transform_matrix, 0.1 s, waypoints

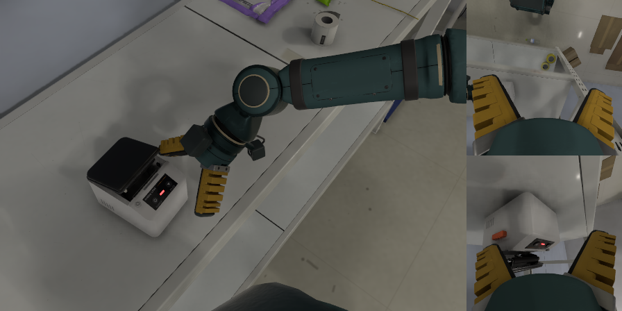R 688 -54 83, 24 65 -72, -94 34 0, 87. L 427 183 382, 0 0 -100, 0 100 0, 87. Camera 445 163 638, 32 -46 -83, -78 -62 5
right matrix: -0.249 -0.939 0.238 0.688 -0.677 0.344 0.650 -0.054 -0.692 0.001 -0.722 0.083; gripper: 0.087
left matrix: -1.000 0.000 0.000 0.427 0.000 1.000 0.000 0.183 0.000 0.000 -1.000 0.382; gripper: 0.087

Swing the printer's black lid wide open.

right matrix: -0.252 -0.934 0.254 0.691 -0.657 0.358 0.663 -0.046 -0.710 0.000 -0.704 0.092
